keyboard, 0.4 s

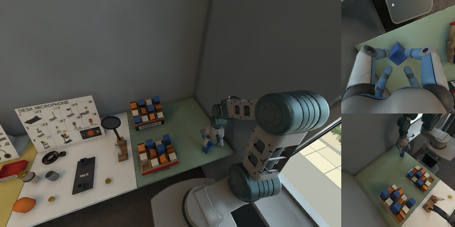R 236 666 413, 0 100 0, -69 0 73, 53, tips 0 -36 157, 36 0 158, 0 36 158, -36 0 158. Base. Camera 780, 0 72 70, 100 0 0

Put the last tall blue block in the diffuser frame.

> f19 s1 x14 thumb 0 7 -1 index -8 0 -1 middle 0 -9 -1 ring 9 0 -1
